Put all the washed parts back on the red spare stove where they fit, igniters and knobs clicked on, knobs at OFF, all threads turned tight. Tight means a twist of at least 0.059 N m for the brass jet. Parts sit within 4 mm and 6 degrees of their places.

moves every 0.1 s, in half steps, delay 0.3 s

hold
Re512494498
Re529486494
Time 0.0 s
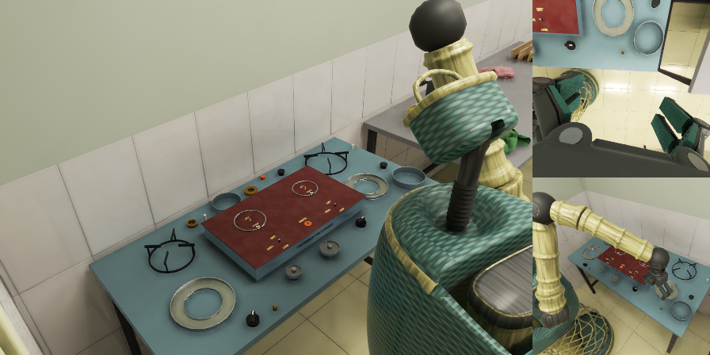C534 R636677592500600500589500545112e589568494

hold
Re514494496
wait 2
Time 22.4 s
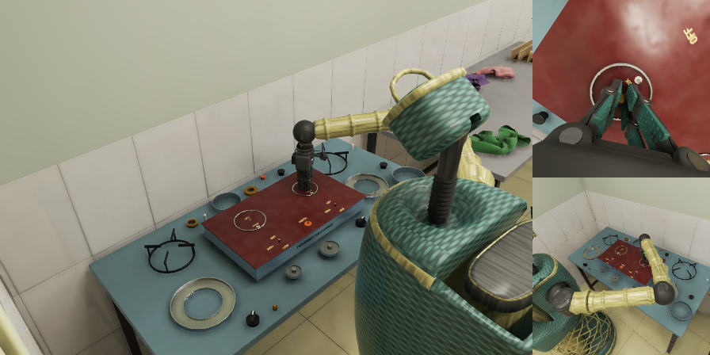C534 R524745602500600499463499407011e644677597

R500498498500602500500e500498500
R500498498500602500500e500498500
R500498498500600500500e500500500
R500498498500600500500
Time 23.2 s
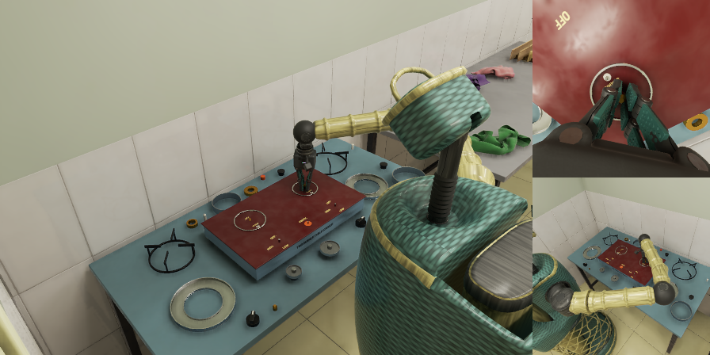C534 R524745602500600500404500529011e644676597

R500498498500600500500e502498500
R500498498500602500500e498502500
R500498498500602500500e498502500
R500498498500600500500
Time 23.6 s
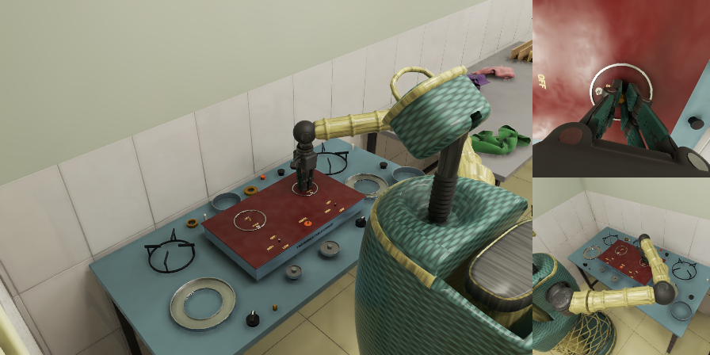C534 R524745602500600500450500587011e644676597

R500498498500602500500e500500500
R502498498500602500500
R502498498500602500500e502500500
R500498498500602500500
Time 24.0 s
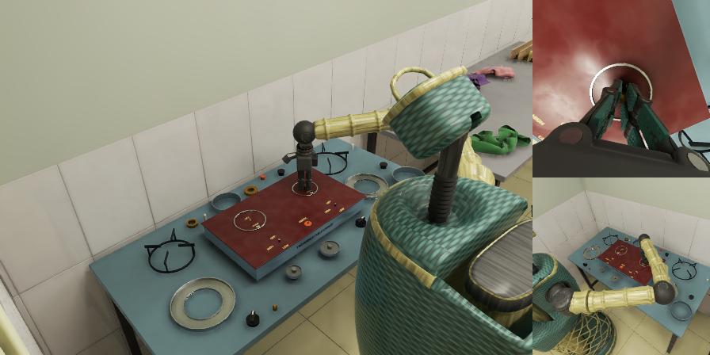C534 R524745602500600500523500597011e643675597

R500498498500602500500e498498500
R500498498500602500500e500500500
R500498498500602500500e500500500
R502498498500602500500e500502500
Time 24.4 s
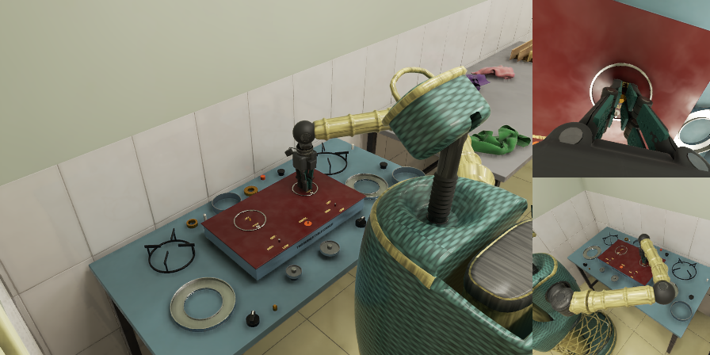C534 R524745602500600500584500554011e643675597

R502496498500602500500
R500496498500602502500e504500499
R500496498500600500500
R500496498500600500500e502498500
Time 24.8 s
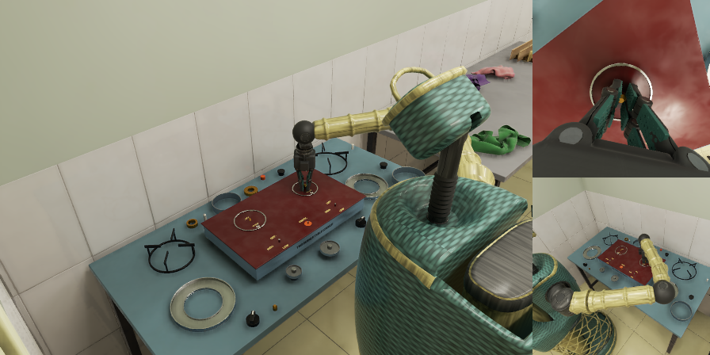C534 R524745602501600500598499481011e643675597

R500496498500588500500
R500496498500572500500e502500500
R500496498500542500500
R500496498500516500500
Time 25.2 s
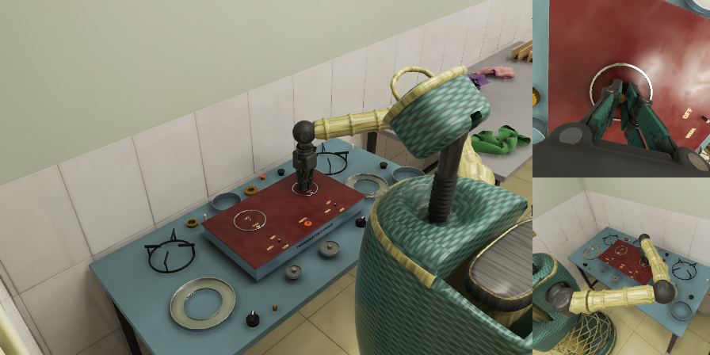C534 R524745602500600500559500419011e643675597

hold
hold
R500496498500484500510
R500496498500464500508
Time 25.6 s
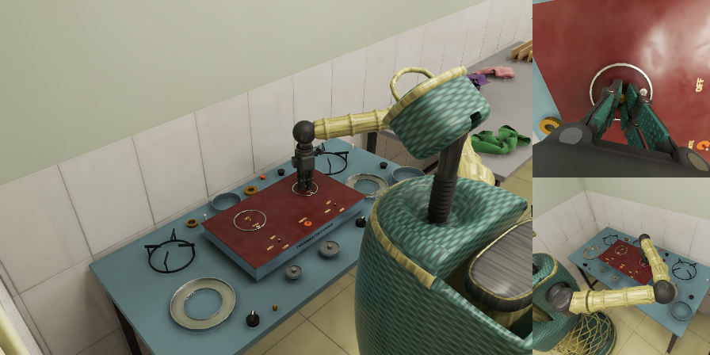C534 R524745602500600500528500404011e643675597

R500498500500436500500e500502500
R500500500500412500500e500506500
R500500500500400500500e500504500
R500500498500398500500e500502500
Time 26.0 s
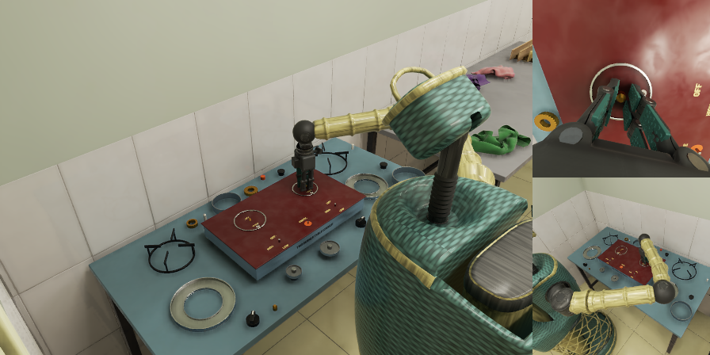C534 R524745602500600500540500408019e643674597

R500500498500398500500e500502500
R500500500500398500500e500502500
R500498500500398500500e500502500
R500500500500398500500
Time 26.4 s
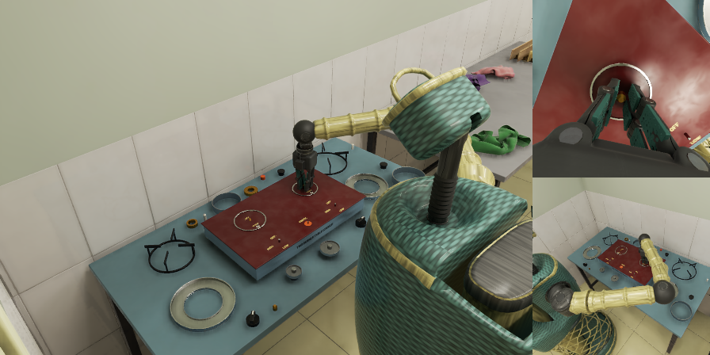C534 R524745602500600500590500456019e643675597

R500500498500398500500e498502500
R500498498502398500500e498504500
R500500498502400500500e500504500
R500500500500400500500e498502500
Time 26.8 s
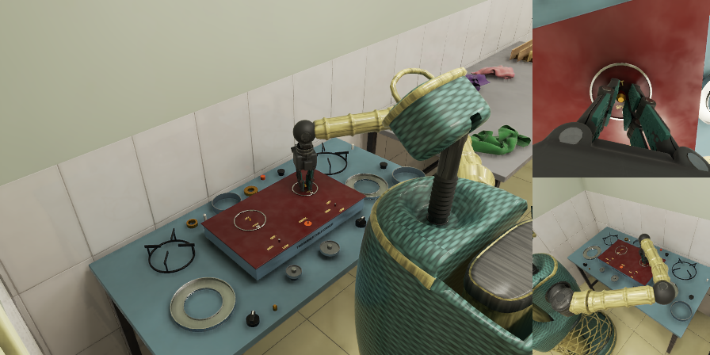C534 R524745602500600500595500530019e643675597

R500498500500398500500e498502500
R500498498500400500500e498502500
R500500498500400500500
R498500500500400500500e498500500
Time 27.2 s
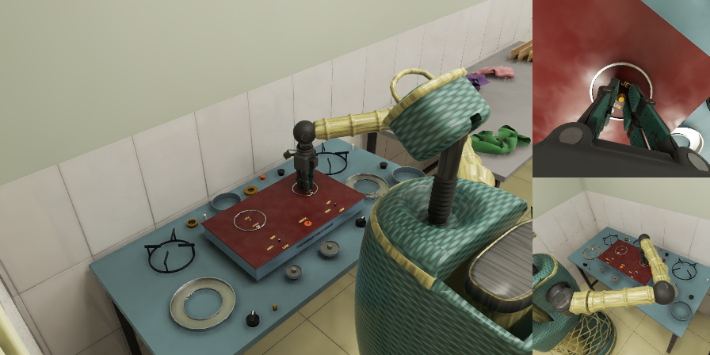C534 R524745602500600500548500588019e644676597

R500498500500398500500e498504500
R500500498500398500500e500504500
R500498498502398500500e500502500
R500498498502398500500
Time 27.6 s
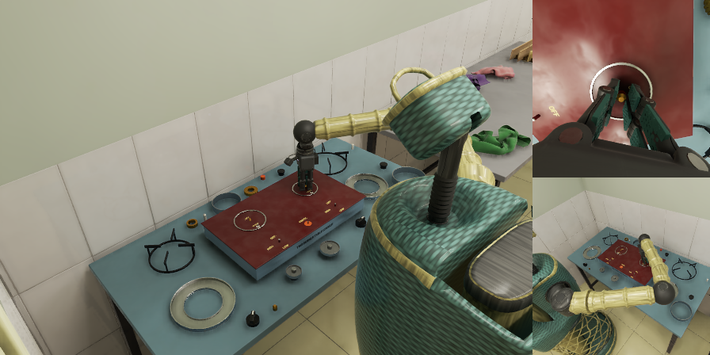C534 R524745602500600500476500597019e644676597

R498498500500400500500e498500500
R498500500500400500500e500506500
R500500498500398500500e500506500
R500498498500398500500
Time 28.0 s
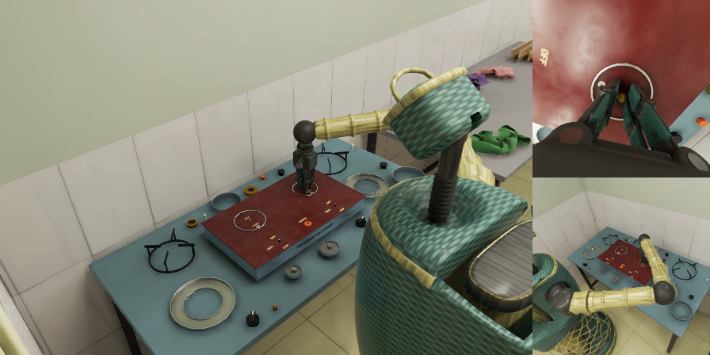C534 R524745602500600500415500553019e644676597

R500498500500398500500e498500500
R500500500500400500500e498504500
R500500500500400500500e500504500
R500500498500398500500e498502500
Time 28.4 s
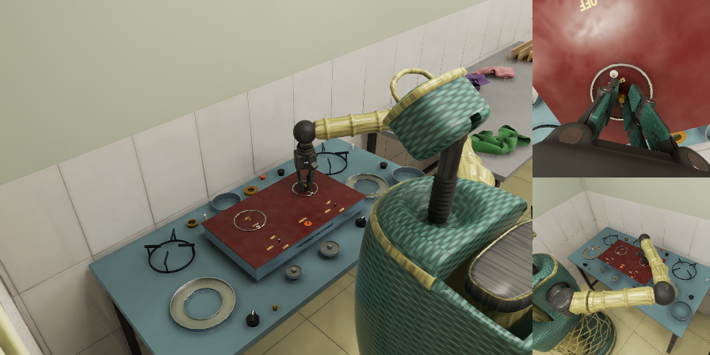C534 R524745602500600500402500480019e644676597

R500498498500406500500
R500500498500424500500e498500500
R500500500500454500489
R500500500500498500500
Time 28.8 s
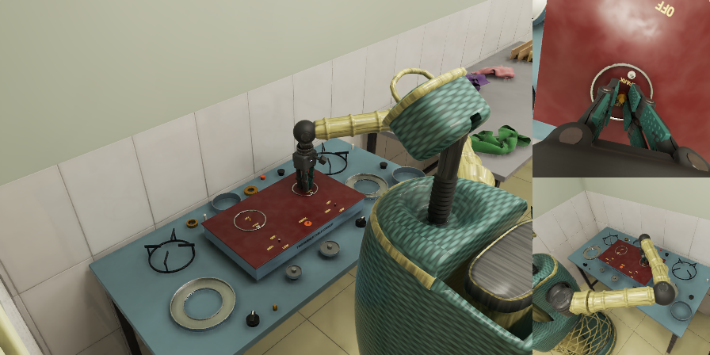C534 R524745602500600500442500418019e644677597

R500500498500540500500e498502500
R500500498500574500500e500502500
R500500498500594500500e498502500
R500500498500602500496
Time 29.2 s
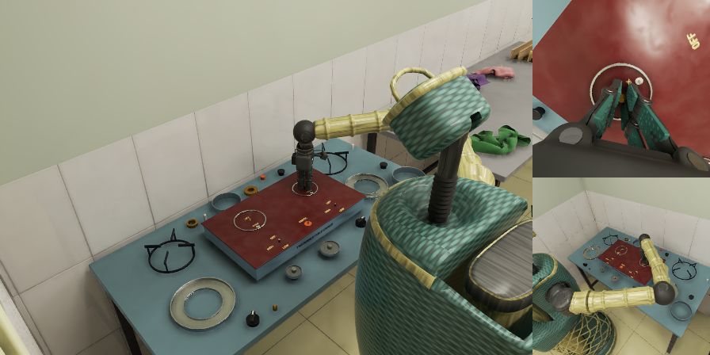C534 R524745602500600500472499404011e644677597

R500500498500604500500e500500500
R500498500500602500500
R500498500500602500500e500502500
R500498500500602500500
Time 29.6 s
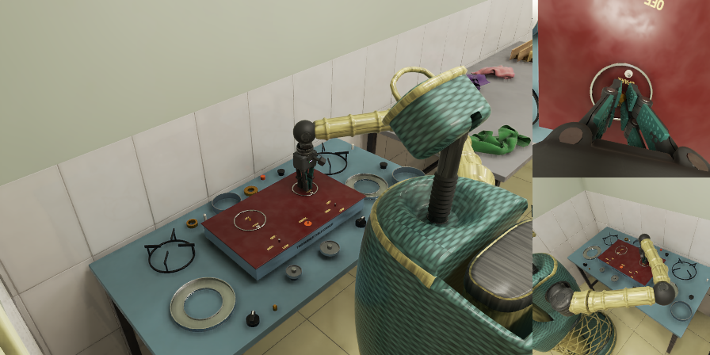C534 R524745602500600500421500439011e644676597

R500498500500602500500e498502500
R500498500500600500500
R500498500500602500500e500498500
R500498500500602500504e500500500
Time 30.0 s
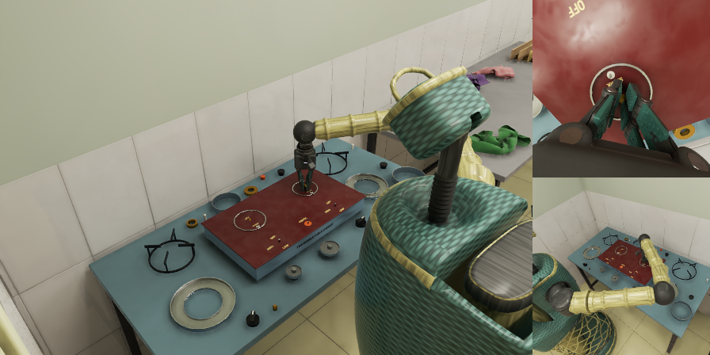C534 R524745602500600500401500511011e644676597

R500498500500600500500
R502498500500592500500e502500500
R502498500500570500500
R502498500500546500500
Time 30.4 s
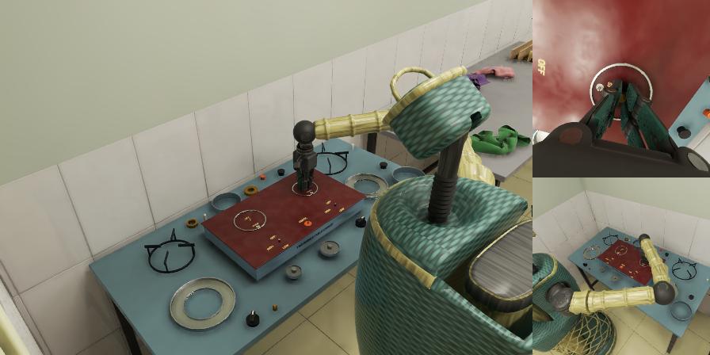C534 R524745602500600500436500576011e644676597

R500498498500536500500
R500498498500534500500e498502500
R500498498500534500500
R502498500500534500500
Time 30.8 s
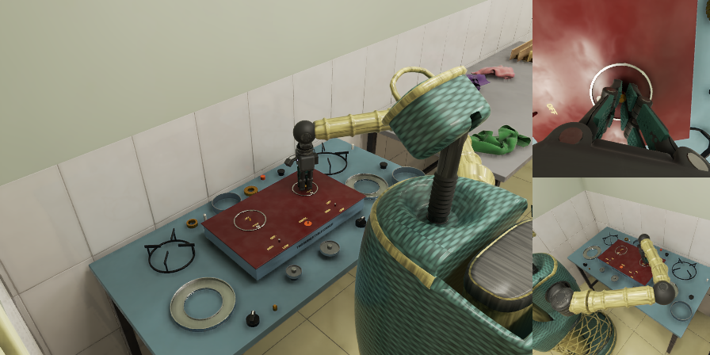C534 R524745602500600500483500599011e644676597

R502498500500552500500e502500500
R502498500500580500500
R502498500500596500500e500500500
R500498498500602500500
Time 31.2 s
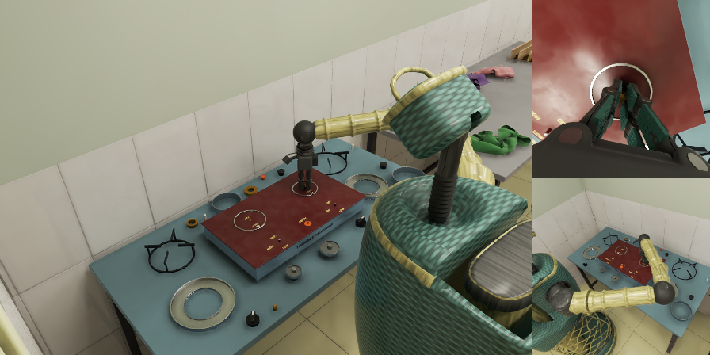C534 R524745602500600500509500600011e643676597

R500498498500602500500e500500500
R500498498500602500500
R502498500500602500500e502502500
R502498500500602500500
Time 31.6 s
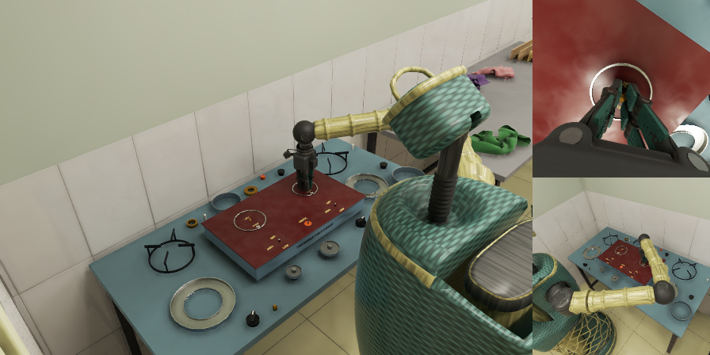C534 R524745602500600500569499573011e643675597

R502498498500602502500e506500499
R502498498500602502500
R500498498500602500500e500498500
R500498498500602500500e498502500
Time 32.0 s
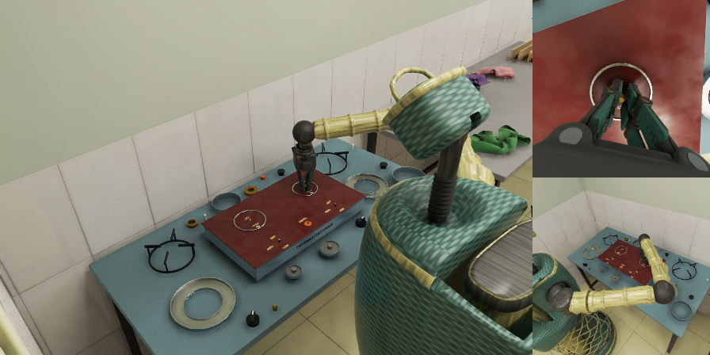C534 R524745602501600500600499506011e643675597

R500498498500602500500
R502498500500592500500e502498500
R502498500500574500500
R502498500500550500500
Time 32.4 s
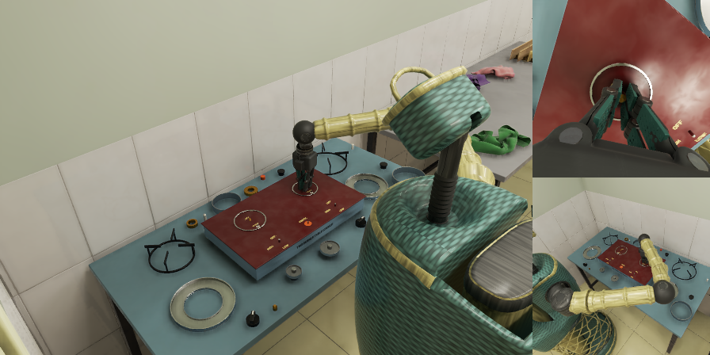C534 R524745602500600500576500435011e643675597

R500498498500524500500
hold
hold
R500498500500482500510e500504500
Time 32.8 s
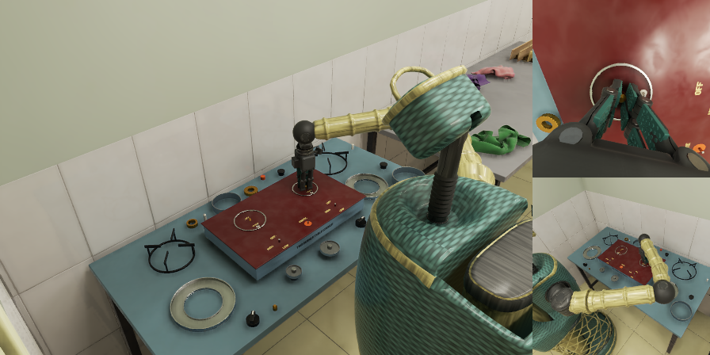C534 R524745602500600500531500405011e643674597

R502498500500462500508
R502498498500436500500e500504500
R500498498500412500500e498504500
R498500498500400500500e498504500
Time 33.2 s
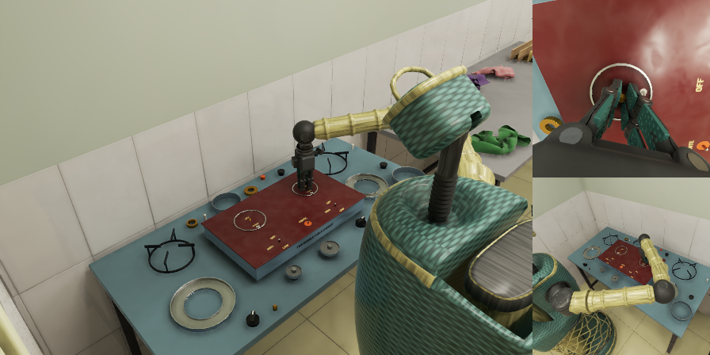C534 R524745602500600500532500405017e643674597

R500500500500398500500e500504500
R500498500500398500500
R500500500500398500500e498500500
R498500498500398500500e496504501
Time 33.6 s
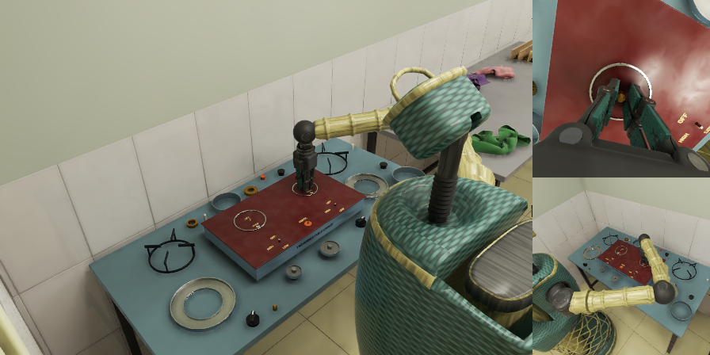C534 R524745602500600500580500440019e643675597

R500500498500400500500e498504500
R500500500500398500500e498502500
R500498500502398500500e498502500
R500500498502398500500e498504500
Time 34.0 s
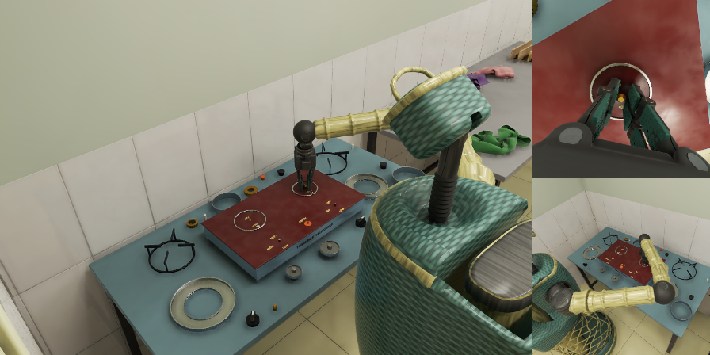C534 R524745602500600500599500511019e643675597

R500498498500400500500
R500498500500398500500e500502500
R500498500500398500500
R500502498500400500500e498504500
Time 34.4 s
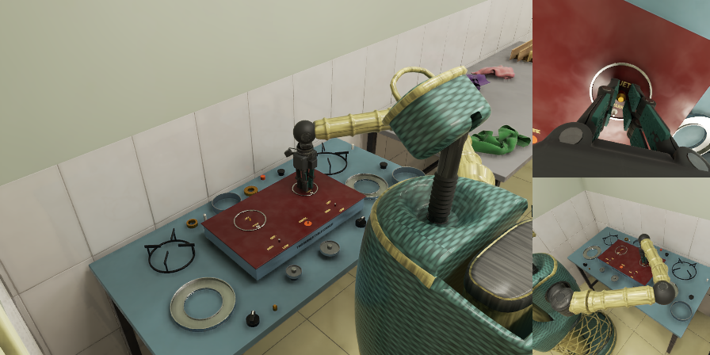C534 R524745602500600500565500576019e644676597

R498498498502398500500e498504500
R500500498502398500500e498506500
R500498500500400500500
R500498500500398500500e500502500
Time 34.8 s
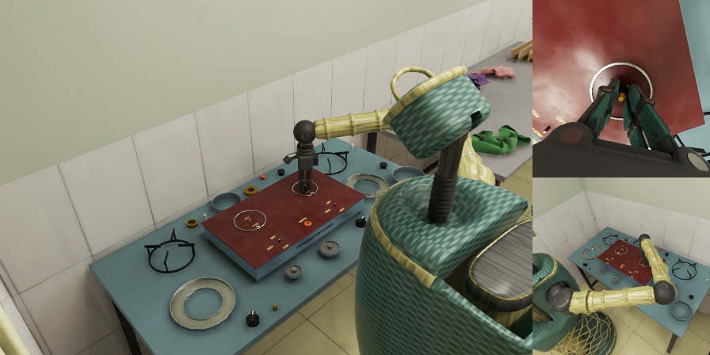C534 R524745602500600500495500600019e644676597

R498498498500398500500
R500500498500400500500e500504500
R500500500500400500500
R500500500500400500500e498502500
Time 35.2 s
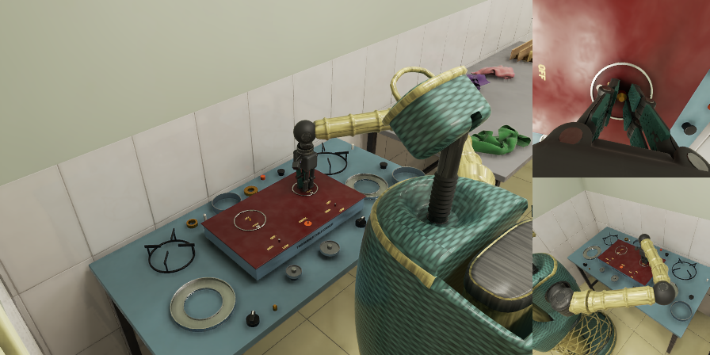C534 R524745602500600500427500568019e644676597

R498498498500398500500e498502500
R500500498500398500500e498504500
R500500500500398500500e500502500
R500498500500400500500e500502500
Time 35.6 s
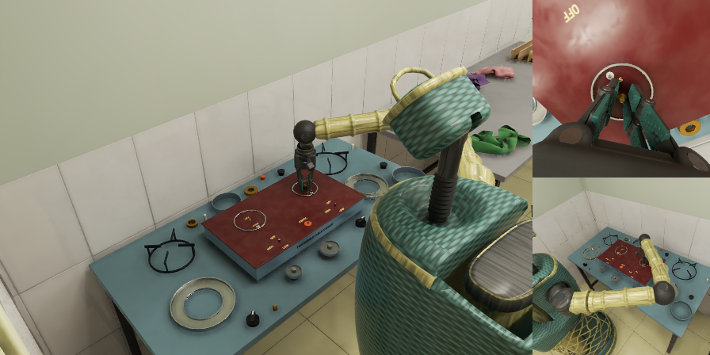C534 R524745602500600500400500500019e644676597

R500500498500400500500
R500500498500406500500e502502500
R500498498500422500500
R500500500500454500489
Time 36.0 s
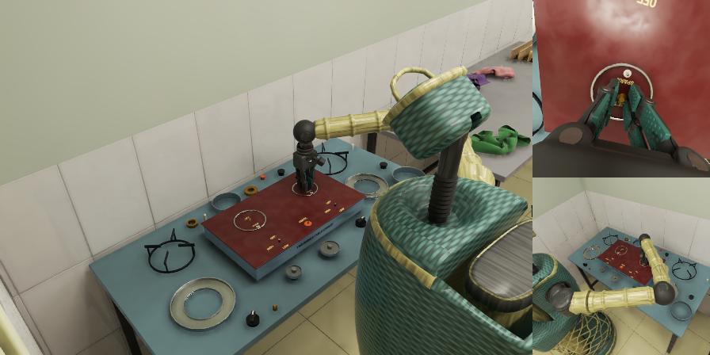C534 R524745602500600499428500431019e644677597

R498498500500496500500e498502500
R498498498500538500500e502506502
R500498498500576500500
R500498498500596500500e504496499
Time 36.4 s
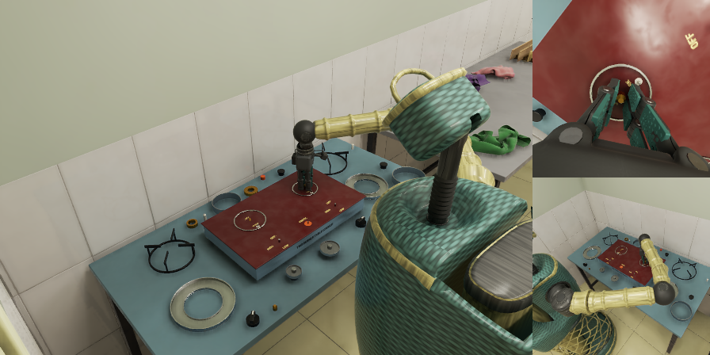C534 R524745602500600499475499403014e644677597

R500498498502600500496
R502498500500602500500e504504499
R502498500500602500500
R500498500500600500504e500498500
